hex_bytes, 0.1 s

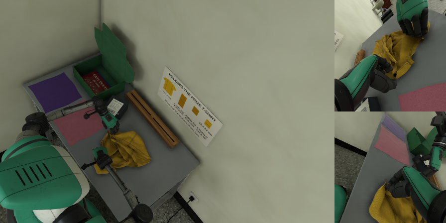R -113 1504 610, 1 100 0, -39 1 92, 0, tips 18 48 121, 16 60 126, 3 53 124, -13 50 122, -28 52 110. L -72 1489 802, 2 100 3, -78 0 63, 34, tips 15 -22 124, 21 -71 125, 4 -71 125, -13 -72 122, -27 -74 109. Base. Camera 1534, 16 82 54, 98 -19 0

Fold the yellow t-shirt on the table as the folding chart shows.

800800800800800800FFF8008008008008008008008008008008008008008008008097FB84D800800800A57800800800800800800800800800800800800800800800800800800
